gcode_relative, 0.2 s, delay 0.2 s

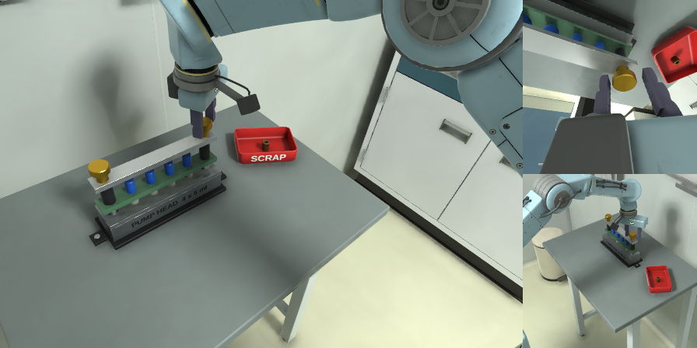R 715 67 150, 0 0 -100, 53 -85 0, 42. Camera 297 335 527, 50 -52 -69, -65 -75 8

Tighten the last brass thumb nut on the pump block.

G91 G1 X-2.3 Y-6.8 Z0.1 A0.0 B0.0 C23.1 S41.5
